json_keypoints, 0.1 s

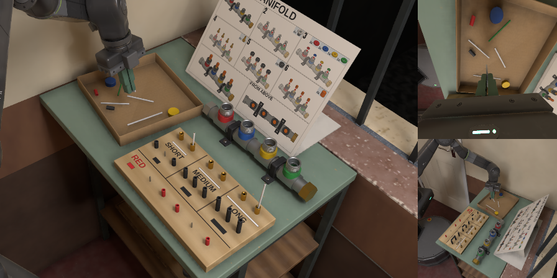R 670 123 84, 3 -16 -99, 98 -21 7, 3. Base. Camera -67 -443 855, 63 29 -72, 47 -88 7
{"arm": {"points": [665.5, 141.4, 202.6, 658.6, 124.9, 83.4, 680.7, 120.2, 84.9]}, "base": [0.0, 0.0, 0.000]}

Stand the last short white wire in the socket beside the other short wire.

{"arm": {"points": [659.6, 123.7, 208.0, 651.7, 88.8, 93.1, 671.3, 85.3, 94.5]}, "base": [0.0, -0.1, 0.000]}
